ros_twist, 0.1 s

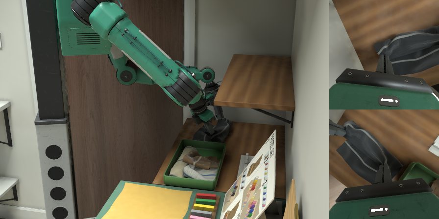R 541 -17 862, 43 18 -89, 38 -93 -1, 2. L 626 144 861, 28 -20 -94, -80 -59 -11, 3. Base. Camera 113 -1744 1629, 12 93 -35, 99 -13 -1

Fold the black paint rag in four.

right_twist: {linear: {x: -0.056, y: 0.025, z: -0.013}, angular: {x: -0.07, y: 0.09, z: 0.07}}
right_gripper: {position: 0.003}
left_twist: {linear: {x: -0.043, y: 0.018, z: -0.015}, angular: {x: 0.13, y: 0.09, z: 0.03}}
left_gripper: {position: 0.003}
cmd_vel: {linear: {x: 0.000, y: 0.000}, angular: {z: 0.00}}
